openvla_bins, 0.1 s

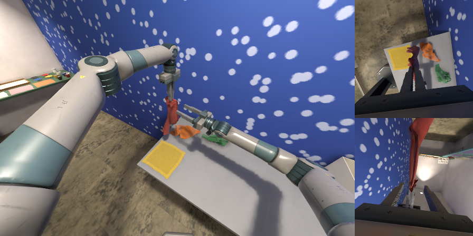R 30 -52 722, -79 -44 43, -62 51 -60, 70. L -40 -124 740, 0 76 65, 61 -52 60, 6. Base. Head 3 40. Camera 852, 0 -76 -65

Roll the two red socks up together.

128 128 128 128 128 128 140 135 134 124 128 128 128 11 128 128 128 128 128
